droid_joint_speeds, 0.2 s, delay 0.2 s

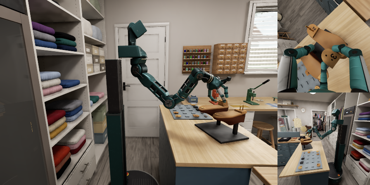R joints 30 43 104 37 -86 147, 628 -201 1185, 50 -4 -86, -82 -32 -47, 61, tips 0 -39 153, 30 18 151, -37 21 153. Torso joints 737. Base. Camera 114 -1125 1433, -4 98 -21, 100 3 -2

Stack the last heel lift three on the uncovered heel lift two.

[-0.22, 0.32, -0.92, -0.09, 0.64, 0.23, 0.69, 0.000, 0.000, 0.000, 0.000, 0.000, 0.000, 0.000, 0.000, 0.000, 0.000, 0.000, 0.000, 0.00]
